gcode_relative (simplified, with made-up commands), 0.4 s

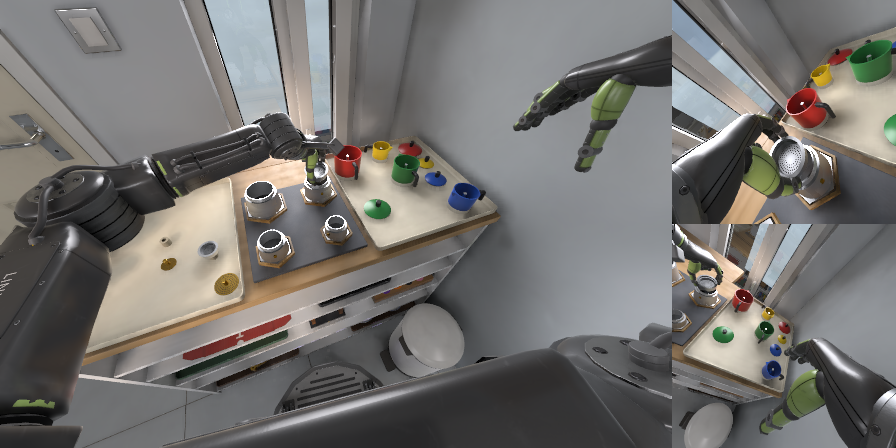R 343 -411 312, 0 0 -100, 100 0 0, 96, tips 15 -12 123, 21 106 124, 4 106 125, -13 107 122, -28 104 102. L 619 -69 109, 16 -8 -98, -90 41 -18, 59, tips 15 -10 125, 24 -85 125, 6 -83 125, -10 -41 62, -21 -40 56. Base. Camera 97 -19 500, 62 -13 -77, -20 -98 0

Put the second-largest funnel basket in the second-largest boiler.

T2 G91 G1 X-0.4 Y0.3 Z-4.3 A-1.7 B1.0 C0.0 S43.9
